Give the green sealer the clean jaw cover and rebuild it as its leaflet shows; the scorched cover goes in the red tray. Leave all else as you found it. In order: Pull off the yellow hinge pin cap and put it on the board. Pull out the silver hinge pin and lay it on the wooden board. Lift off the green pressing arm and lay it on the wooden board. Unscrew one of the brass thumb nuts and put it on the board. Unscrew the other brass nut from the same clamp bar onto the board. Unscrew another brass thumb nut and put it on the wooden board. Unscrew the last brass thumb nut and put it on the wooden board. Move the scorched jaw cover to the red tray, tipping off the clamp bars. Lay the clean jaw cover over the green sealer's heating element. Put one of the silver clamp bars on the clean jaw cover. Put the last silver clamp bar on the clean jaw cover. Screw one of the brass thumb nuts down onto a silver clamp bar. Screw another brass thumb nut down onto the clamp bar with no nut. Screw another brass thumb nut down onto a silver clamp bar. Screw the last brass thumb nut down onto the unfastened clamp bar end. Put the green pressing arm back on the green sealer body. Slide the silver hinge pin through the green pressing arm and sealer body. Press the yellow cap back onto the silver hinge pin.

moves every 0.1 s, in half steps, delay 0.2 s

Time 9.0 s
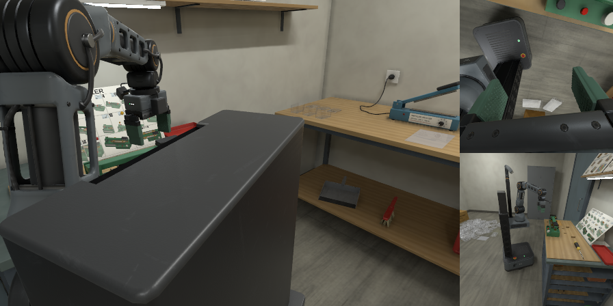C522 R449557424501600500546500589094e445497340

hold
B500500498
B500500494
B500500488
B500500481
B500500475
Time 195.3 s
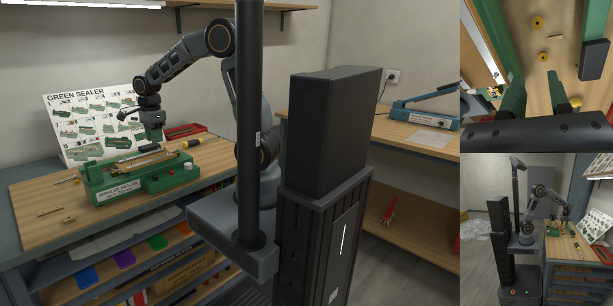C522 R432584492501600500436501577033e498499456

R500548500
R499524498
R500506500
hold
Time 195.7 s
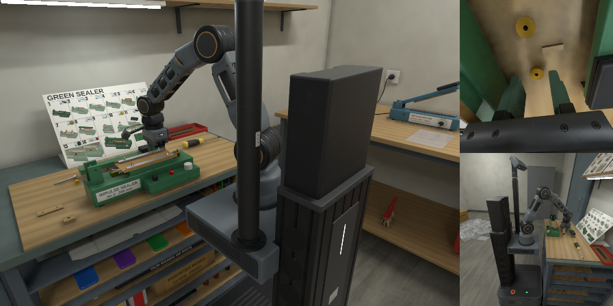C522 R432602495500600500436500577036e491503460

hold
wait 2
R500514500500500500497
R501526502
R501530502500500500507
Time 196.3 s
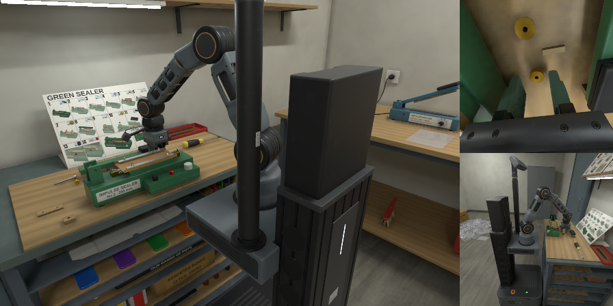C522 R432603495500600500436500577036e491503461

R502526499
R502516499
R500506500
hold
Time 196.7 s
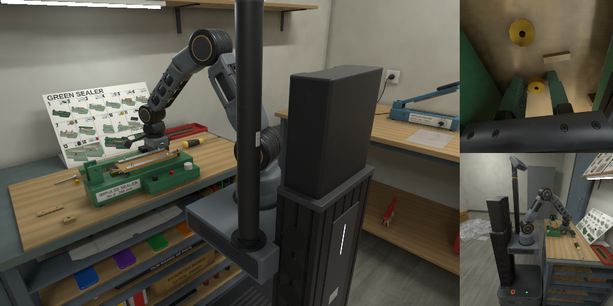C522 R432609495500600500436500577033e488504462

R500500500500500500482
hold
hold
hold
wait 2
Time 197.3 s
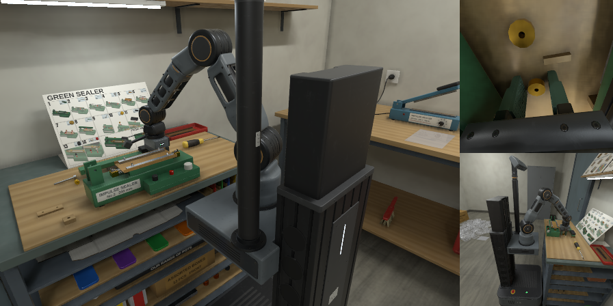C522 R432610495500600500436500577030e487505463

hold
R500500500500500500493
R500500500500500500504
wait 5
R500484500500494500500
R500464500500482500500
R501438498500460500500
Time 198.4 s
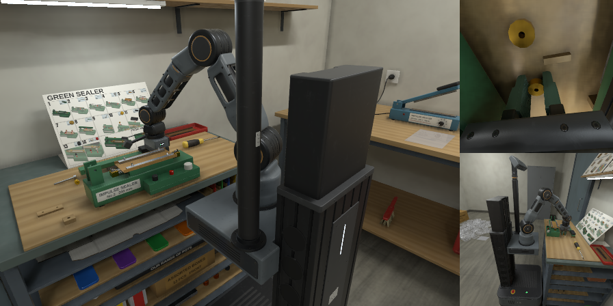C522 R432610495500600500436500577021e487505463

R504418493502440499500
R509404483502420499500
R515402473499404498500
R520416463499398498500
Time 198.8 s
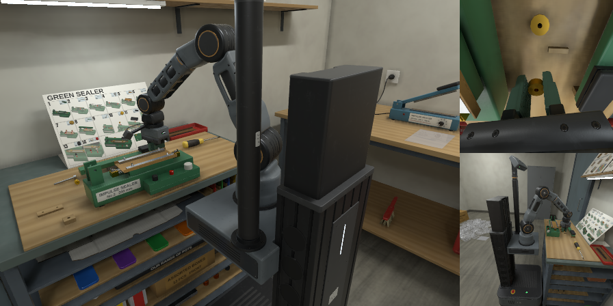C522 R432597495500600501416499555021e494501458

R526438453500398500500
R534464440500396500500
R540484430499398498500
R540506425499408498500
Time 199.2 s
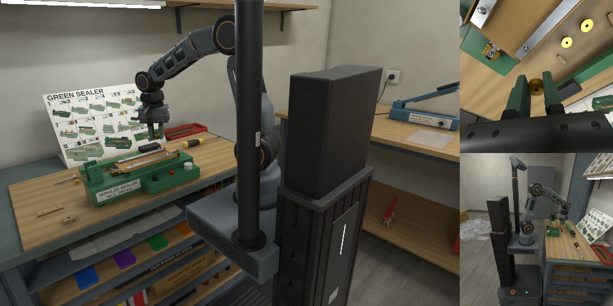C522 R436580488500600501400500492021e506497450

R539520428500422500500
R530522445498446501500
R519518467498468499500
R510512485499484498500
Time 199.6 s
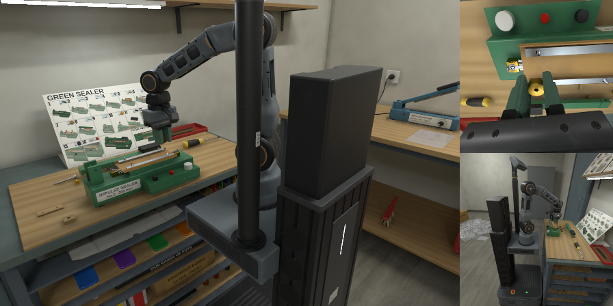C522 R445579471500600501437501422021e519495444

R503504495500496500500
hold
hold
hold
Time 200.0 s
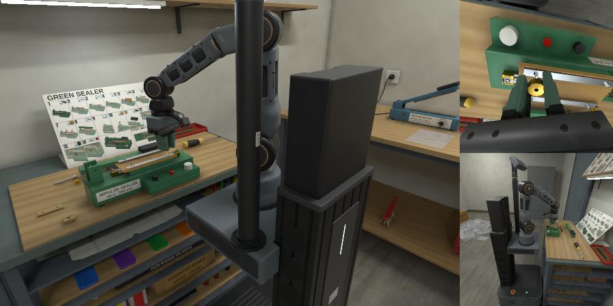C522 R448581466500600501450501413021e521495443

R500512500
R500524500
R500524500
R500518500
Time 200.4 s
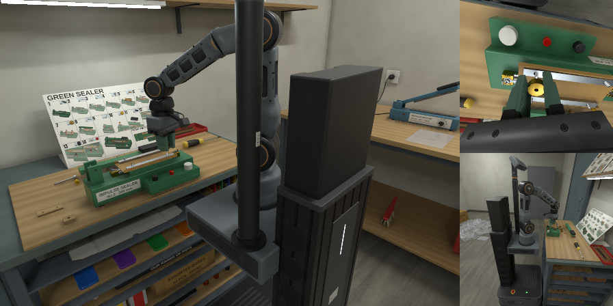C522 R448582466500600501450501414021e520495443

R500510500
hold
hold
R500502500500550500500
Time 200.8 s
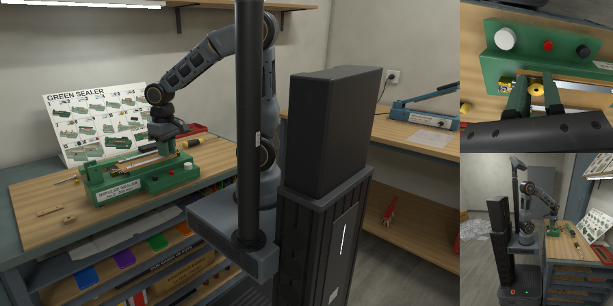C522 R448586466500600500450501414021e518495444

R500502500500600500500
R500502500500614500500
R500500500500616500500
R500500500500618500500
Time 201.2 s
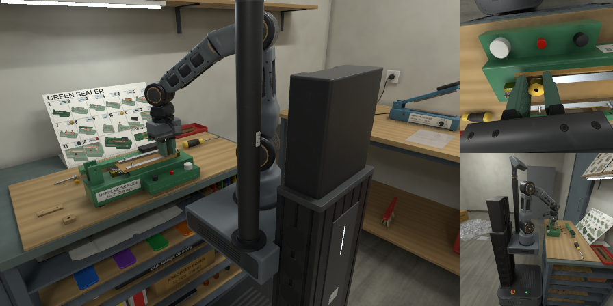C522 R448586466500600500421501438021e518495444

R500500500500618500500
R500500500500616500500
R500500500500616500500
R500500500500616500500
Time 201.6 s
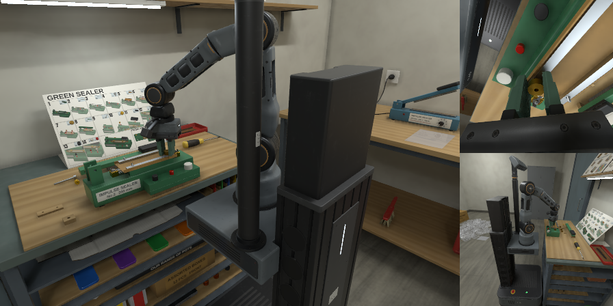C522 R448586466500600501403500523021e518495444

R500500500500616500500
R500500500500616500500
R500500500500616500500
R500500500500616500500
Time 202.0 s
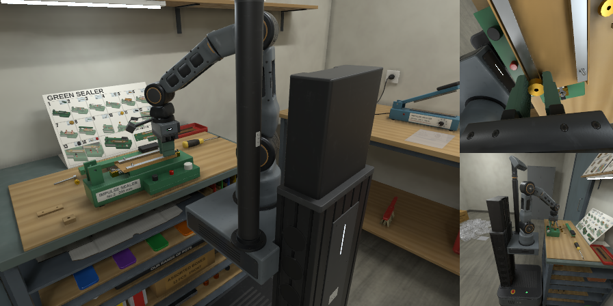C522 R448586466501600500457500590021e518495444

R500500500500616500500
R500500500500616500500
R500500500500616500500
R500500500500616500500
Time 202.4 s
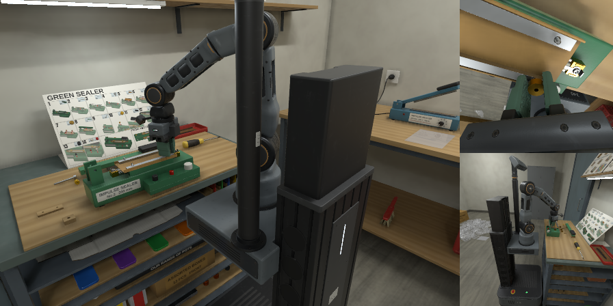C522 R448586466501600500543499590021e518495444

R500500500500616500500
R500500500500618500500
R500500500500618500500
R500500500500616500500
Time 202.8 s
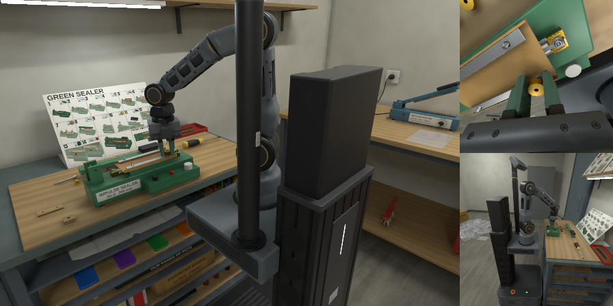C522 R448586466500600500594499533021e518495444

R500500500500616500500
R500500500500616500500
R500500500500616500500
R500500500500616500500
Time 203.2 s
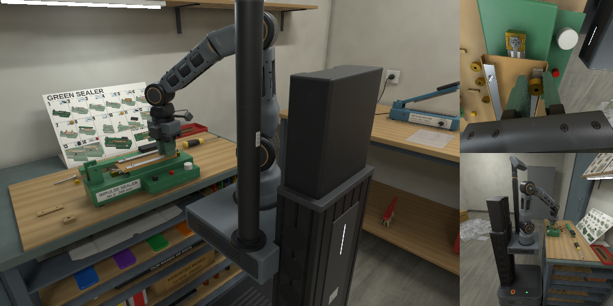C522 R448587466500600500578500437021e518495444

R500500500500610500514
R500500500500568500510
R500500500500522500500
hold
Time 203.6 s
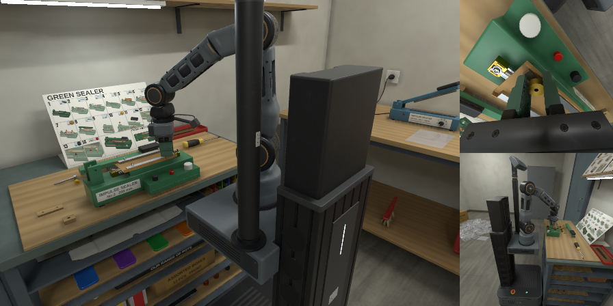C522 R448587466500600500502500400021e518495444

hold
hold
R500500500500492500500
R500500500500450500500
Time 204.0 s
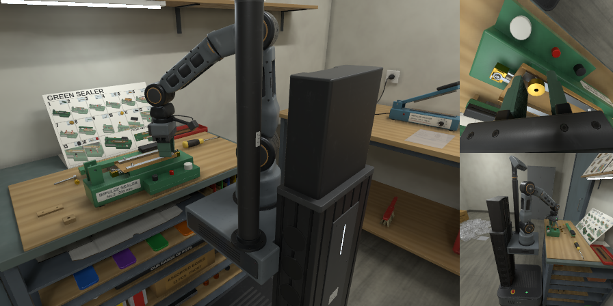C522 R448587466500600501492501400031e518495444

R500500500500406500500
R500500500500388500500
R500500500500384500500
R500500500500382500500
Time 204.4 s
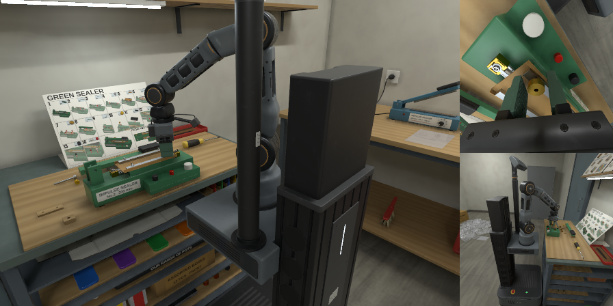C522 R448587466500600501529500404031e518495444

R500500500500384500500
R500500500500384500500
R500500500500384500500
R500500500500384500500
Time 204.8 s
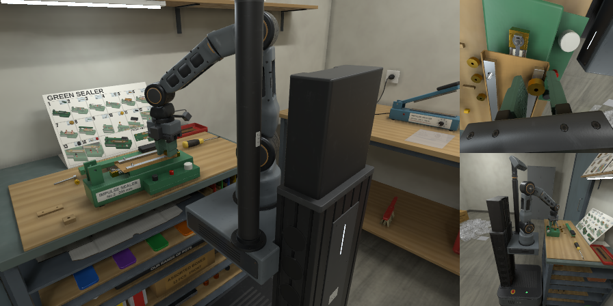C522 R448587466500600500593500463031e518495444

R500500500500384500500
R500498500500384500500
R500498500500384500500
R500500500500382500500
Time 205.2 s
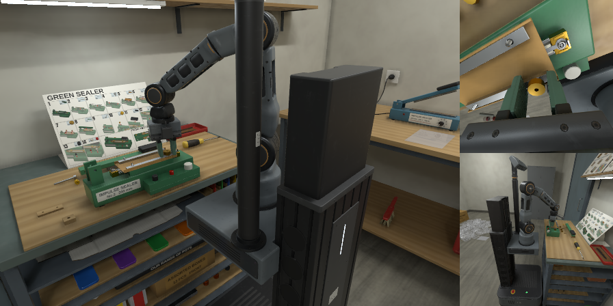C522 R448587466500600500587500550031e518495444

R501500502500382500500
R501500502500384500500
R500500500500384500500
R500500500500384500500
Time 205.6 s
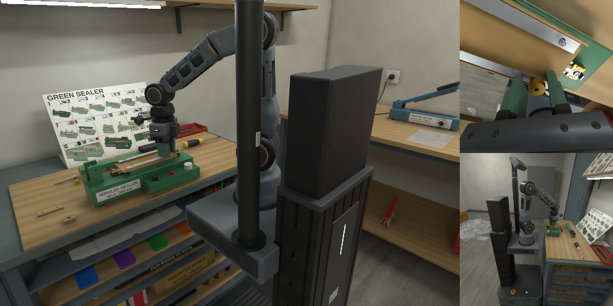C522 R448587466500600500515500599031e518495444

R500500500500384500500
R500500500500384500500
R500500500501392502483
R500500500501434502500
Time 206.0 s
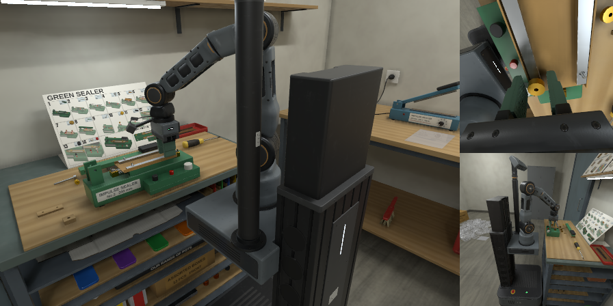C522 R448586466501600500432500573031e518495444

R500500500502478499500
R500500500
R500500500500500500500
hold
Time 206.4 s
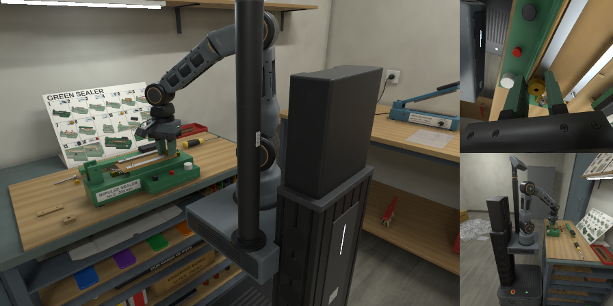C522 R448587466500600501405500530022e518495444

R500500500500508500500
R500500500500550500490
R500500500500594500500
R500500500500612500500
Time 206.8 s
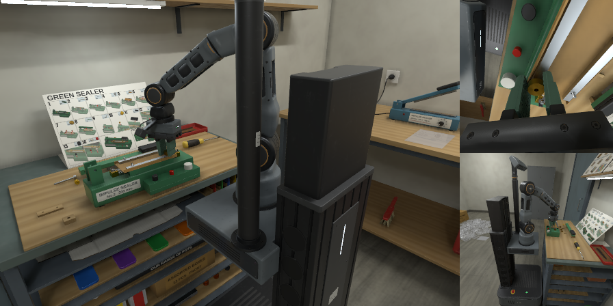C522 R448587466500600501405500532022e518495444

R500500500500616500500
R500500500498618501500
R500500500498616501500
R500500500500616500500
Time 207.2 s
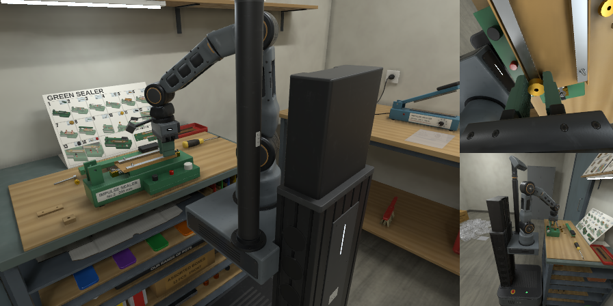C522 R448587466501600501457500590022e518495444

R500500500500616500500
R500500500500616500500
R500500500500616500500
R500500500500618500500
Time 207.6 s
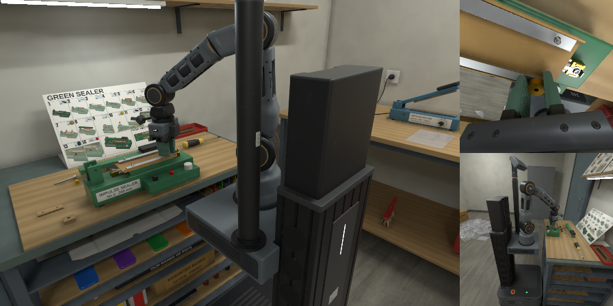C522 R448587466500600500544500590022e518495444

R500500500498618501500
R500500500498616501500
R500500500500616500500
R500500500500616500500
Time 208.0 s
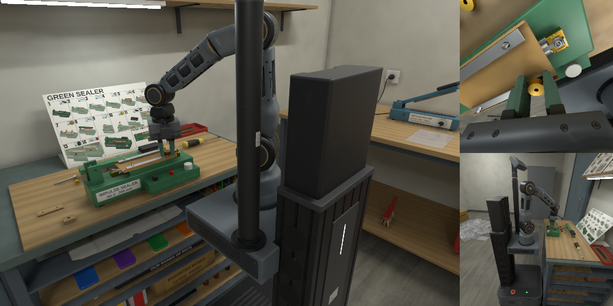C522 R448587466500600500598500522022e518495444

R500500500500616500500
R500500500500616500500
R500500500500616500500
R500500500500616500500
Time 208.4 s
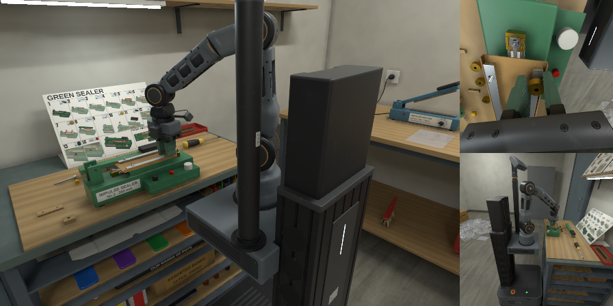C522 R448587466500600500578500437022e518495444

R500498500500608500515
R500498500500568500509
hold
hold
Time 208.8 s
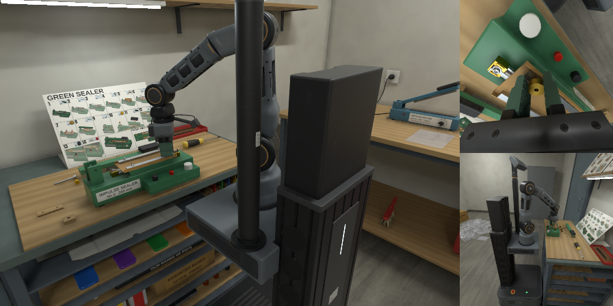C522 R448587466500600501502501400022e518495444

R500498500500500500500
hold
hold
hold
